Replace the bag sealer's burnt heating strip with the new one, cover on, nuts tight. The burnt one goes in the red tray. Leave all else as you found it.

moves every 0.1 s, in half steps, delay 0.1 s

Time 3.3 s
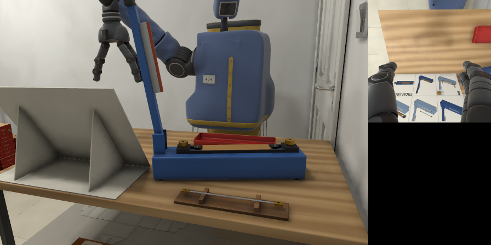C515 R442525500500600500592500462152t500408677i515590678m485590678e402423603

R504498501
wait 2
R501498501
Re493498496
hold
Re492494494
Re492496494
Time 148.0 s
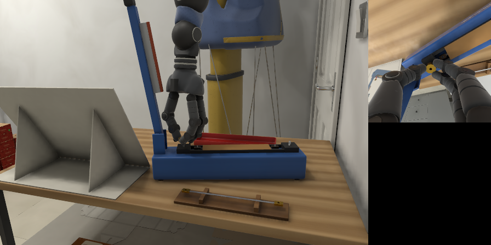C515 R498560436492599491577500437013t500481676i515517678m485516678e481392516

R521484544500490500500
R532498570500480500500
R542516588500470500500
R546536584500456500500
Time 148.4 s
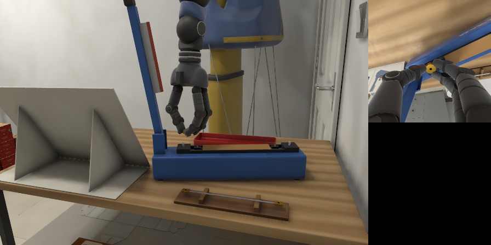C515 R501557442492599490581500441013t500481676i515517678m485516678e479386519

R545552565500444500500t500508497i500493497
R542572534500442500500t500509497i500492497m500493498
R537580506501448499500t500510496i500491496m500492497
R527572496501466499500t500511495
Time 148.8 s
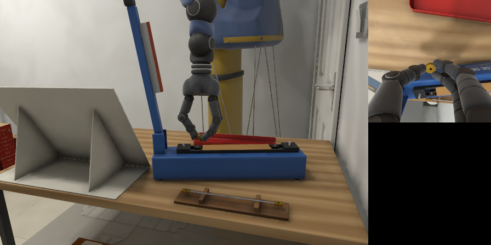C515 R512569458497599487598501478013t500481676i515517678m485516678e481389516

R514552497500484500500t500512495i500490496m500491497
R504532501
R500518503t500508497i500492497m500493498
R500508503t500503499i500497499m500498499
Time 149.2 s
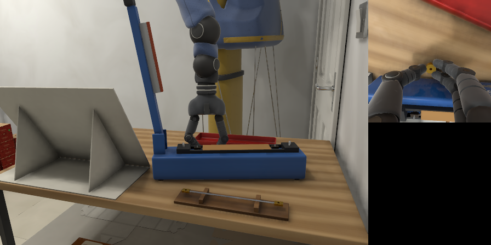C515 R516582457499599488600501495012t500482676i515517678m485516678e484399511

Rt500499500i500501500m500501500
Rt500498500i500503500m500502500
Rt500497500i500504500m500504500
Rt500496500i500505501m500505500
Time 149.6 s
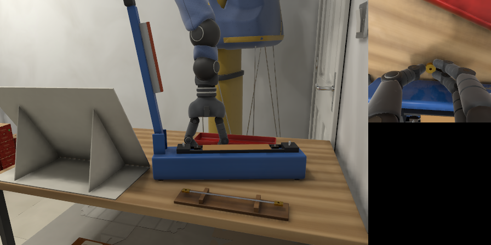C515 R516583457499599488600500495015t500479676i515517677m485517678e484401510

Rt500494500i500509501m500508500
Rt500496500i500510501m500506500
Ri500510501
Ri500508501
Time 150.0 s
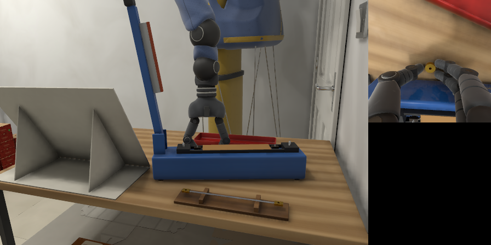C515 R516583457499599488600500495027t500474676i515523677m485524678e484401510

hold
hold
R500490503i500503501
R500480503
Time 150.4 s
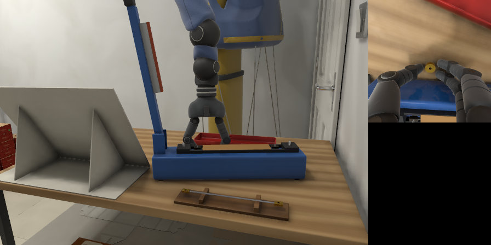C515 R516583457499599488600500495030t500473676i515527677m485525678e484400510

R500468503i500498500
R500458503i500496500
R501444504
R500434503
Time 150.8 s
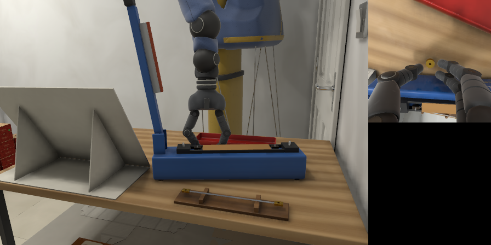C515 R516578457499599488600500495031t500473676i515528678m485525678e484396512

R499444504
R500462503
R500480503
hold
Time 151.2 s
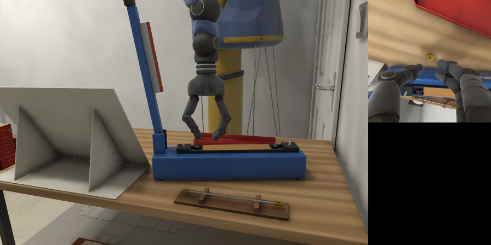C515 R516566457499599487600500495030t500473676i515526678m485525678e482387516

hold
hold
hold
R500496503t500496502i500503501m500503501
Rt500481506i500518505m500519505
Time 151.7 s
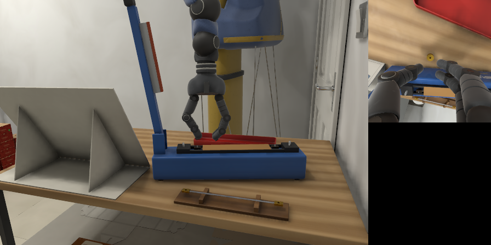C515 R516566457499599488600501495030t500473676i515526678m485526678e482387516

Rt500462506i500536505m500536505
Rt500446500i500554500m500554500
Rt500454495i500548495m500548495
hold
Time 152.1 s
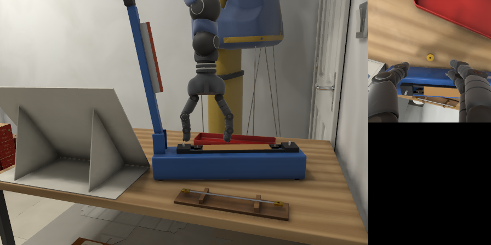C515 R516566457499599488600501495118t500428682i515569683m485569683e482387516

Rt500487496
hold
hold
Ri500501500m500501500
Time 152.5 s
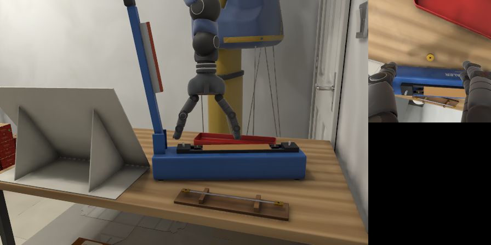C515 R516566457499599488600501495152t500408677i515590678m485590678e482387516

R501490501t500509500i500492500m500491500
R506474500500504500500t500512500i500488500m500487500
R513458496500510500500t500511500i500489500m500488500e490496510
R523448492501518499500t500509499i500490499m500489499e490496510
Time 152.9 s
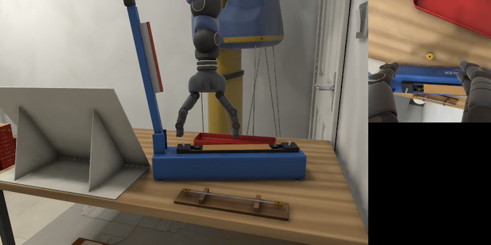C515 R517563457498599488600501492139t500418677i515580679m485579678e482385517

R530446485501530499500t500507500i500489500m500488500
R536452476503540500500t500507500i500489500m500488500
R540462469504548499500t500506500i500488500m500487500
R540470461506558497500t500507500i500489500m500488500
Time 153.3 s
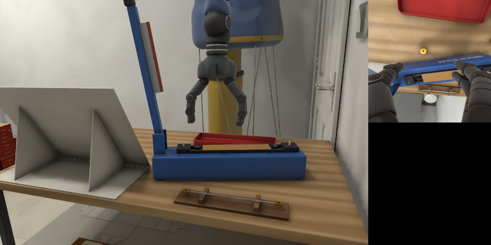C515 R523552452497599490595500468117t500427677i515568678m485566678e480384519

R537478455504570496500t500507500i500489500m500488500
R537490452504580496500t500508500i500488500m500488500
R536500454504586496500t500509500i500488500m500488497
R534508455503590494500t500509500i500488496m500488492
